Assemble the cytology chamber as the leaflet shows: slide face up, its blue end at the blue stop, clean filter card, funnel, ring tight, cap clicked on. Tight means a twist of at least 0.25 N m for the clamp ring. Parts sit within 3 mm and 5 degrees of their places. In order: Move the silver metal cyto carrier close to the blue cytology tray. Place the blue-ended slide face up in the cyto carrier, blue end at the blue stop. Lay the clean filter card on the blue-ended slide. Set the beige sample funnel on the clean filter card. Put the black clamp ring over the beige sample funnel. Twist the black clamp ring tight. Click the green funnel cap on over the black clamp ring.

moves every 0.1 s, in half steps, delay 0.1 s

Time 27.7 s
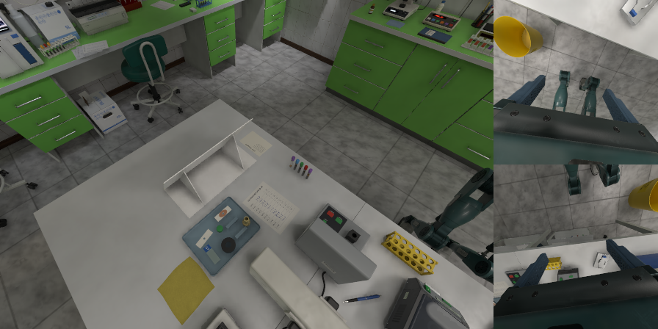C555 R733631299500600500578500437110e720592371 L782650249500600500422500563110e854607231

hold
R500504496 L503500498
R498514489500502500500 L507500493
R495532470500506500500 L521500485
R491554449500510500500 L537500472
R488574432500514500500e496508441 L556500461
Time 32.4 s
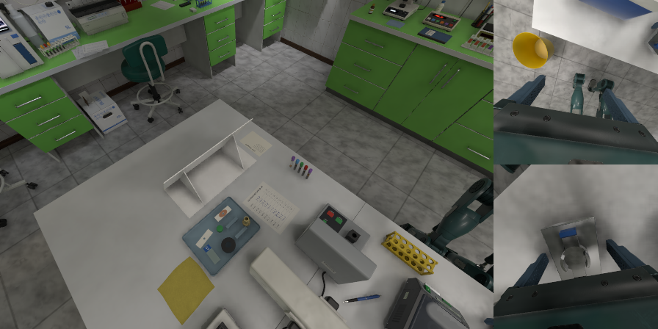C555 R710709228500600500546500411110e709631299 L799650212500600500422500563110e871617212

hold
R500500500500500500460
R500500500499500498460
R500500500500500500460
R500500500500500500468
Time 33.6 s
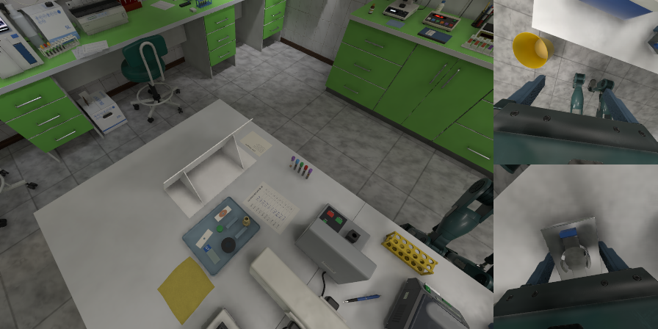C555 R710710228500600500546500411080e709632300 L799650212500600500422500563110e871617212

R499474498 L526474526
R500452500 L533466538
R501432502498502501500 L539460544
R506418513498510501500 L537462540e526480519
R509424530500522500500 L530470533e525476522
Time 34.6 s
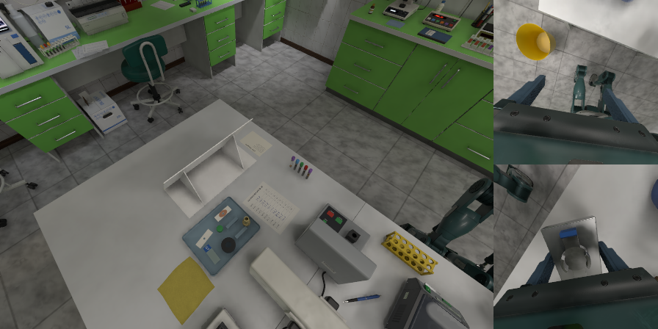C555 R715690247500600500503500400080e703611320 L811637225500600500422500563110e880612218

R526472595500564500500e474480580
R525478593500564500500e477486580
R525484593500566500500e479496577 L501500502
R525488593500566500500e482500580
R525490593500564500500e483508579
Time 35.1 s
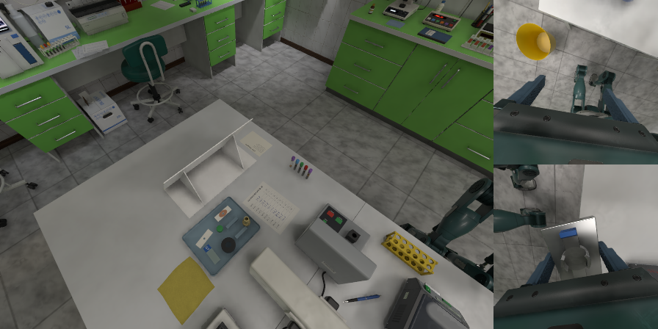C555 R722687272500600500445500417080e696609341 L811637225500600500422500563110e880612218

R524490587500558500500e485514573
R521490574500550500500e486520565
R515490550500536500500e490520544
R509492530502520499500
R503492512502508499500
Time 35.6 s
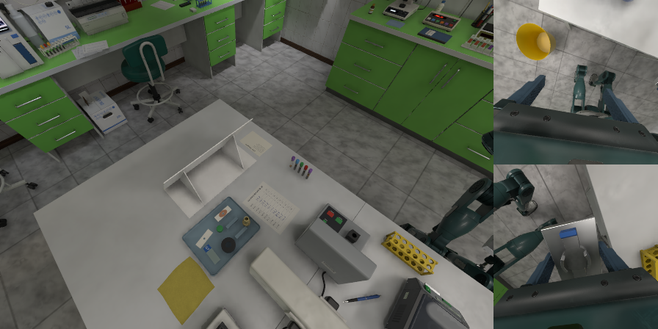C555 R727687291500600500415500448080e693613355 L811637225500600500422500563110e880612218

hold
hold
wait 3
L504500502
hold
hold
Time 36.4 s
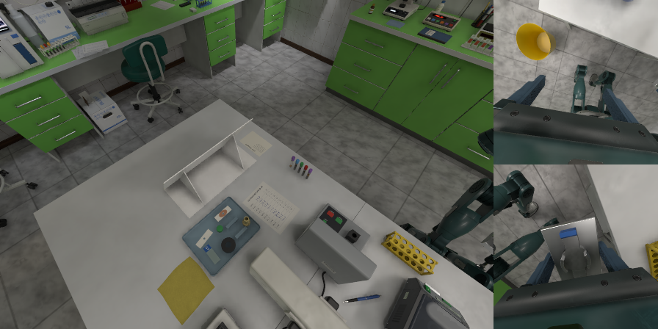C555 R727687292500600500413500451080e693613356 L811637225500600500422500563110e880612218

hold
hold
B501499497
B503496491
B505493485
B508490479
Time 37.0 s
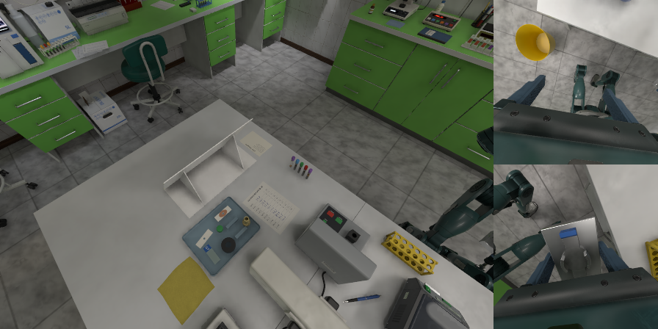C555 R725687294500600500412500452080e692613357 L809637225500600500423500564110e878612217

B510487473
B512484466
B514481460
B516479455
B518476451
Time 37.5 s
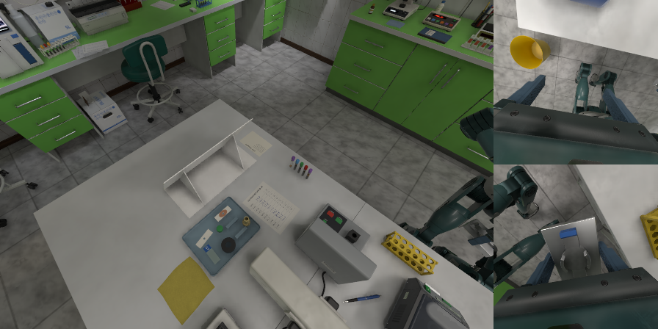C555 R711687306500600500407500463080e687613371 L786637228500600500432500573110e856612211

B519474445
B521472440
B522469436
B523467432
B524465428
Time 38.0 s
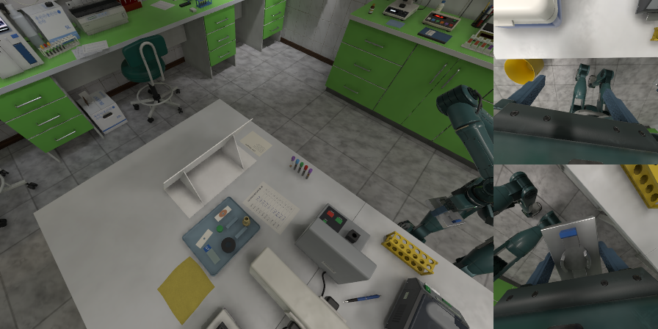C555 R688687334500600500401500487080e681613406 L741637240500600500452500587110e802612208

B526464425
B527463422
B527461420
B528460418
B528459416
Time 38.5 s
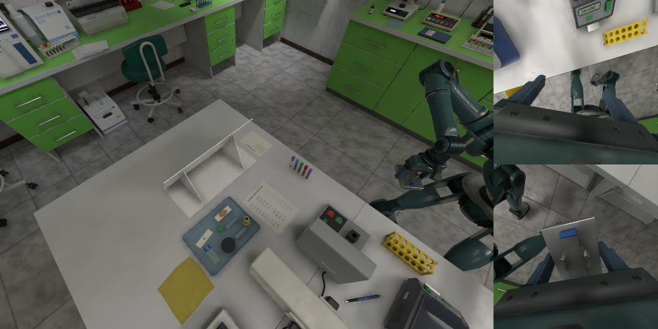C555 R672687370500600500401500514080e683613438 L699637266501600500476500597110e755612216

B529459415
B529459415
B529459415
B528458414
B528459415
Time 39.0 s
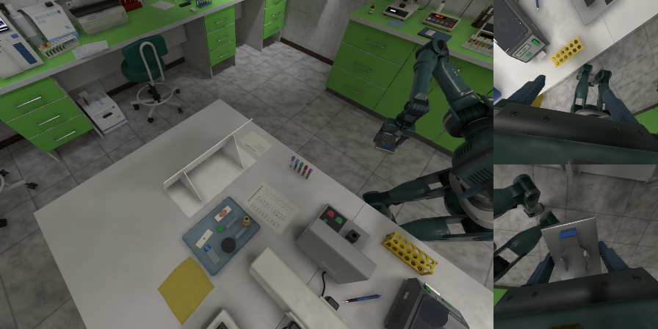C555 R666687417500600500410500544080e698613478 L658637310501600500508500600110e696612245

B528460417
B528461419
B527461420
B526463423
B525464426
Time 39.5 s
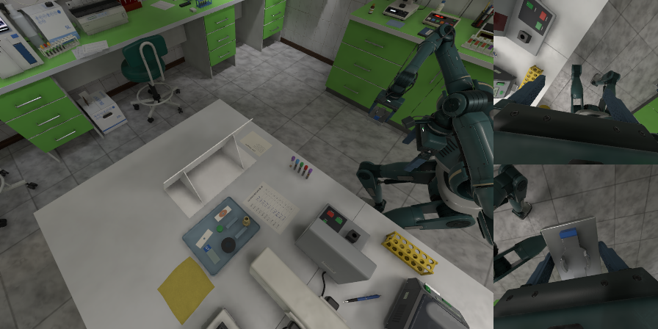C555 R675687463501600500428500570080e724613510 L635637363500600500538500592110e650612290

B524466430
B523468434
B522471438
B520473442
B519475447
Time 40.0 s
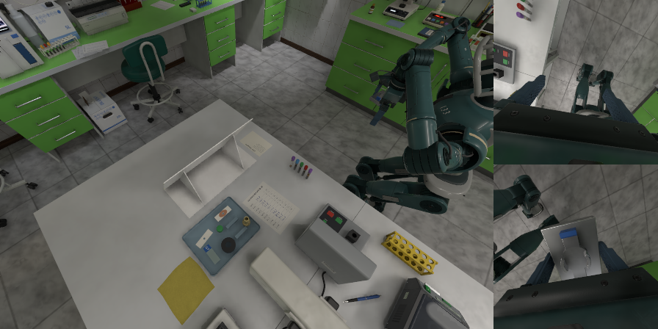C555 R694687498500600500450500586080e758613533 L628637414500600500562500579110e621612345

B517477452
B515480457
B513483463
B511485469
B509488475
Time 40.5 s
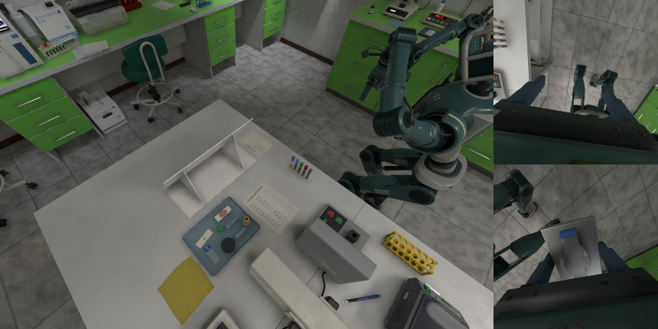C555 R708687515500600500463500593080e774613539 L630637440500600500573500569110e614612371

B507491481
B505495487
B503497494
hold
hold
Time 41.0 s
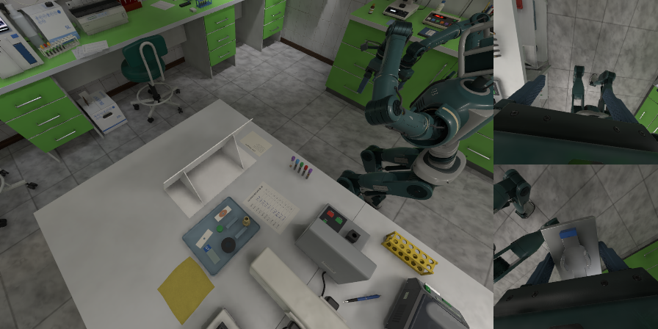C555 R714687520500600500468500595080e783613542 L632637450500600500576500565110e612612384

hold
hold
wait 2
B502500501
B505499502
B508498504
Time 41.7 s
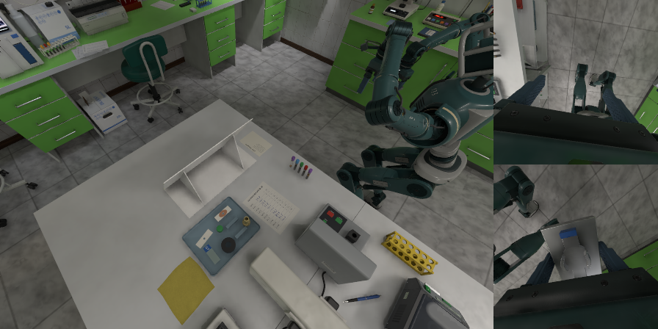C555 R713687521500600500467500595080e782613542 L632637450500600500576500565110e612612384

B512497505
B515497507
B518496508
B521495509
B525494511
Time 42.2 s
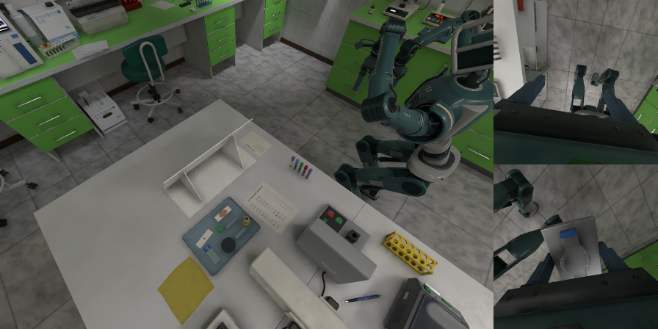C555 R707687527500600500465500594080e776613549 L627637454500600500574500567110e610612387

B528494513
B531494514
B533493515
B536492516
B540491517
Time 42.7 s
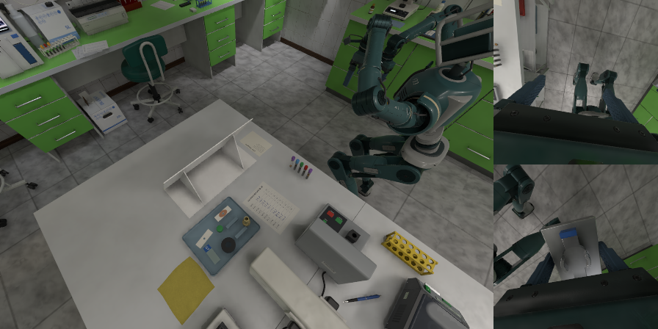C555 R694687540500600500460500592080e763613565 L618637464500600500571500571110e604612395

B543491519
B545491520
B547490521
B550489522
B553489524
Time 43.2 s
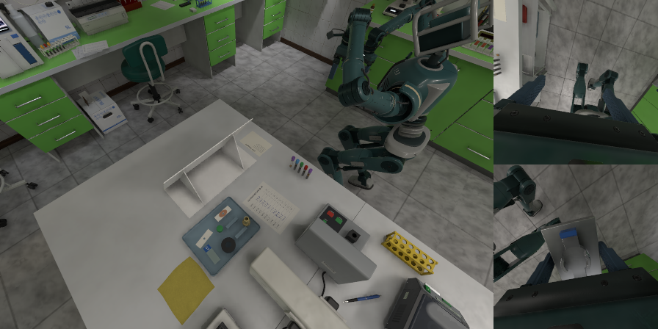C555 R673687559500600500454500589080e741613588 L603637477500600500565500576110e595612407

B555489525
B557488525
B559488526
B562488527
B564487528
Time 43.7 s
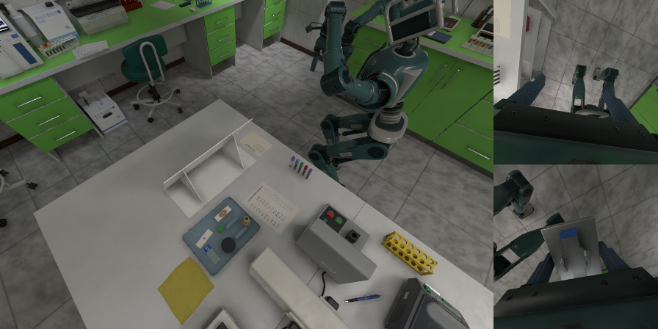C555 R645687580500600500445500584080e710613615 L583637492500600500558500582110e582612421

B565487529
B566486530
B568486531
B570486531
B571486531
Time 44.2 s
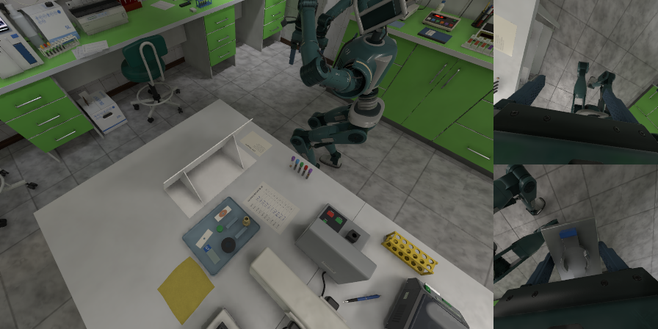C555 R610687601500600500436500577080e671613643 L558637506500600500548500588110e565612436

B572486532
B573486533
B573485533
B574485533
B575485533
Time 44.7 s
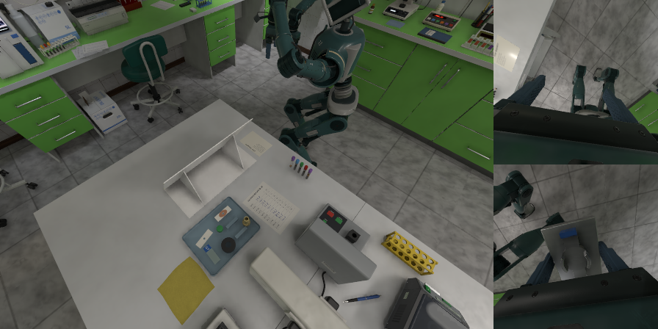C555 R568687619500600500427500569080e624613668 L529637519500600500537500593110e544612450

B575485533
B575485533
B576485533
B576485534
B575485534
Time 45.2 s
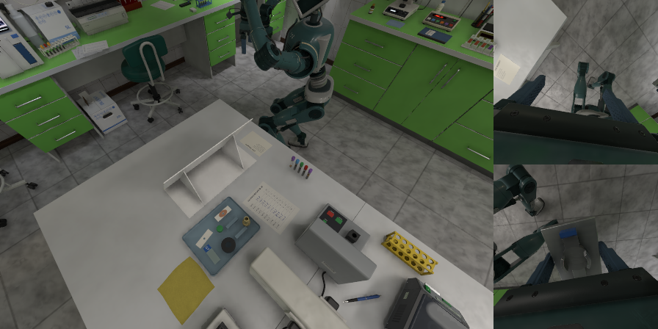C555 R519687634501600500419500558080e563613691 L494637529500600500524500597110e516612463

B575485533
B574485533
B573486533
B573486532
B572486532
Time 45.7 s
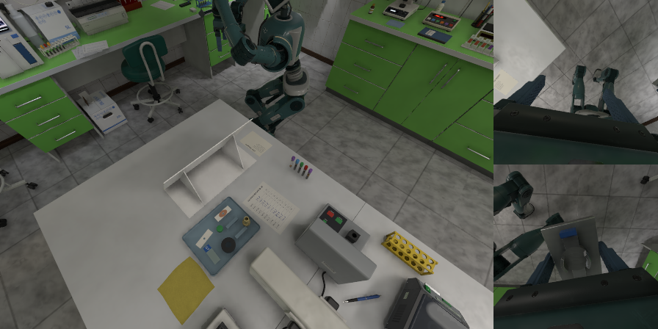C555 R478687640500600500412500548080e520613702 L465637533500600500513500599110e497612470

B571486532
B569486531
B568486530
B567486529
B565487529
